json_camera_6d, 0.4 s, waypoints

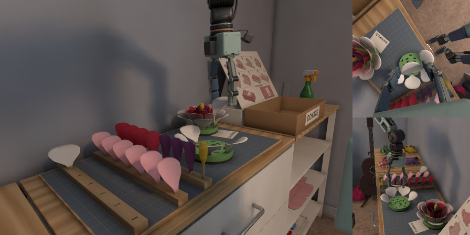R 142 -60 692, 8 96 26, 44 20 -88, 72. Base. Camera 1108, -3 -97 -25
{"arm": {"position": [0.142, -0.060, 0.692], "rotation": [0.896, -0.179, 0.406, 0.437, 0.198, -0.878], "gripper": 0.072}, "base": [0.000, 0.000, 0.000]}

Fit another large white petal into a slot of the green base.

{"arm": {"position": [0.197, -0.008, 0.721], "rotation": [0.960, -0.149, 0.239, 0.267, 0.219, -0.938], "gripper": 0.071}, "base": [0.000, 0.000, 0.000]}
